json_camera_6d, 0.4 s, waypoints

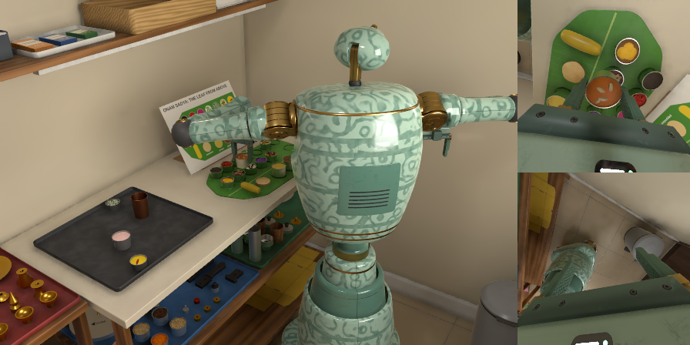R 671 -73 1995, 3 88 47, 100 -6 6, 110. L -62 -55 1974, 3 89 46, -88 -19 43, 56. Base. Camera 994, -3 -88 -47
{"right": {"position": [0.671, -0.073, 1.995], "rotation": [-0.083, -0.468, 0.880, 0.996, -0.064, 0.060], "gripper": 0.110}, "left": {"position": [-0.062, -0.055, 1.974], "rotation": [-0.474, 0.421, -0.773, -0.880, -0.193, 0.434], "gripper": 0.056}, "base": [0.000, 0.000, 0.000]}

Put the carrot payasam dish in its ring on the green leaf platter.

{"right": {"position": [0.671, -0.072, 1.995], "rotation": [-0.083, -0.468, 0.880, 0.996, -0.062, 0.061], "gripper": 0.110}, "left": {"position": [0.045, -0.107, 2.064], "rotation": [-0.476, 0.423, -0.771, -0.879, -0.199, 0.433], "gripper": 0.046}, "base": [0.000, 0.000, 0.000]}
